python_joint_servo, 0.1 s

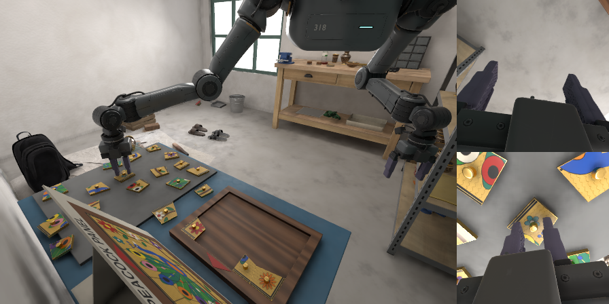R joints 12 30 59 52 -33 -82 -57, 299 -729 39, 0 0 -100, 43 -90 0, 29. L joints -40 -4 3 127 15 -87 -20, 200 276 52, 0 0 -100, 0 -100 0, 94. Torso joints 489. Base. Camera 901 -246 496, -86 -12 -49, -14 99 0
right.servo_j([0.209, 0.523, 1.037, 0.903, -0.574, -1.438, -0.991])
right.gripper.move(0.029)
left.servo_j([-0.698, -0.068, 0.057, 2.215, 0.264, -1.513, -0.351])
left.gripper.move(0.094)
torso.move(0.489)
base.move(0.000, 0.000, 0.000)

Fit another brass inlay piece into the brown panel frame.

right.servo_j([0.209, 0.534, 1.021, 0.871, -0.566, -1.412, -0.999])
